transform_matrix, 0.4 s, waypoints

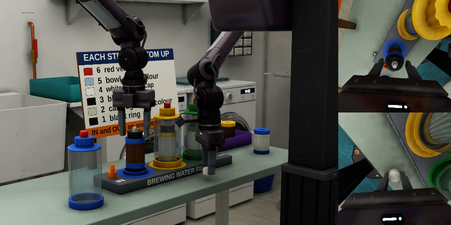R 289 -59 812, 0 0 -100, 89 -46 0, 32. L 411 118 929, 0 -1 -100, -89 -46 0, 62. Base. Camera -693 1011 1218, 72 -67 -16, -68 -73 0
right matrix: 0.460 0.888 -0.003 0.289 0.888 -0.460 -0.001 -0.059 -0.002 -0.002 -1.000 0.812; gripper: 0.032
left matrix: 0.460 -0.888 -0.002 0.411 -0.888 -0.460 -0.006 0.118 0.005 0.005 -1.000 0.929; gripper: 0.062
base: 0.000 0.000 0.000

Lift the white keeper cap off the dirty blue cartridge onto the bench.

right matrix: 0.460 0.888 -0.004 0.289 0.888 -0.460 -0.002 -0.060 -0.004 -0.002 -1.000 0.795; gripper: 0.000
left matrix: 0.460 -0.888 -0.001 0.412 -0.888 -0.460 -0.008 0.117 0.006 0.005 -1.000 0.929
